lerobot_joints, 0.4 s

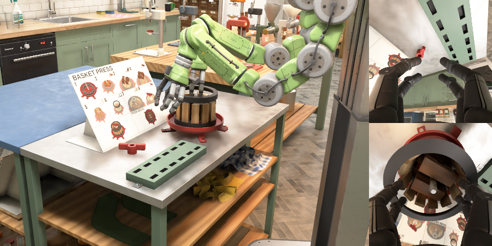R joints -5 -22 73 67 118 149 33, 477 -163 169, 8 -1 -100, -2 100 -1, 106, tips 18 -60 147, 18 61 147, -18 60 148, -18 -59 148. L joints -22 12 25 87 109 136 81, 580 86 179, 37 20 -91, -47 88 1, 34, tips 19 25 146, 18 -25 146, -18 -25 147, -18 25 147. Torso joints 780. Base. Camera 456 1428 630, 4 -93 -36, -100 -5 2
{"right_j1.pos": -5.5, "right_j2.pos": -22.3, "right_j3.pos": 72.9, "right_j4.pos": 67.0, "right_j5.pos": 118.4, "right_j6.pos": 148.7, "right_j7.pos": 33.1, "right_grip.pos": 84, "right_thumb_x.pos": 18.1, "right_thumb_y.pos": -60.4, "right_thumb_z.pos": 147.3, "right_index_x.pos": 18.4, "right_index_y.pos": 61.3, "right_index_z.pos": 147.5, "right_middle_x.pos": -18.4, "right_middle_y.pos": 59.8, "right_middle_z.pos": 147.8, "right_ring_x.pos": -18.4, "right_ring_y.pos": -59.1, "right_ring_z.pos": 147.6, "left_j1.pos": -21.9, "left_j2.pos": 11.6, "left_j3.pos": 25.1, "left_j4.pos": 87.2, "left_j5.pos": 109.4, "left_j6.pos": 135.6, "left_j7.pos": 80.6, "left_grip.pos": 27, "left_thumb_x.pos": 18.8, "left_thumb_y.pos": 24.6, "left_thumb_z.pos": 146.3, "left_index_x.pos": 18.4, "left_index_y.pos": -25.0, "left_index_z.pos": 146.3, "left_middle_x.pos": -18.4, "left_middle_y.pos": -24.9, "left_middle_z.pos": 146.6, "left_ring_x.pos": -18.4, "left_ring_y.pos": 24.7, "left_ring_z.pos": 146.7, "t1.pos": 780.2, "forward.pos": 0.0, "left.pos": 0.0, "turn_left.pos": 0.0}

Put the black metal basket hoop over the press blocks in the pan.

{"right_j1.pos": -6.4, "right_j2.pos": -21.7, "right_j3.pos": 71.5, "right_j4.pos": 67.3, "right_j5.pos": 118.6, "right_j6.pos": 148.6, "right_j7.pos": 35.0, "right_grip.pos": 100, "right_thumb_x.pos": 20.1, "right_thumb_y.pos": -77.9, "right_thumb_z.pos": 141.8, "right_index_x.pos": 18.4, "right_index_y.pos": 85.8, "right_index_z.pos": 138.0, "right_middle_x.pos": -18.4, "right_middle_y.pos": 93.4, "right_middle_z.pos": 133.4, "right_ring_x.pos": -18.4, "right_ring_y.pos": -90.5, "right_ring_z.pos": 135.2, "left_j1.pos": -21.9, "left_j2.pos": 11.5, "left_j3.pos": 25.1, "left_j4.pos": 87.3, "left_j5.pos": 109.4, "left_j6.pos": 135.5, "left_j7.pos": 80.6, "left_grip.pos": 27, "left_thumb_x.pos": 18.9, "left_thumb_y.pos": 24.4, "left_thumb_z.pos": 146.3, "left_index_x.pos": 18.4, "left_index_y.pos": -24.9, "left_index_z.pos": 146.1, "left_middle_x.pos": -18.4, "left_middle_y.pos": -25.0, "left_middle_z.pos": 146.5, "left_ring_x.pos": -18.4, "left_ring_y.pos": 24.7, "left_ring_z.pos": 146.6, "t1.pos": 780.4, "forward.pos": 0.1, "left.pos": 0.1, "turn_left.pos": 0.0}
